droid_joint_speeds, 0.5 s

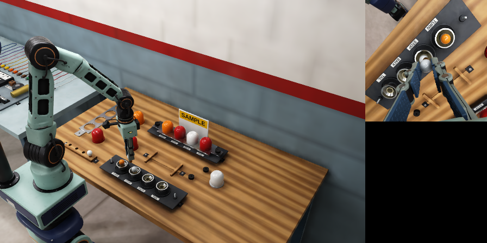R joints -11 9 -34 134 9 40 1, 336 -112 155, 0 1 -100, 50 87 1, 22. Torso joints 439. Base. Camera -475 -1001 1190, 65 48 -59, 59 -81 -1

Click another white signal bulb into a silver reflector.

[0.43, 0.42, -0.05, -0.20, 0.41, -0.09, -0.77, 0.87, 0.001, 0.000, 0.000, 0.000]
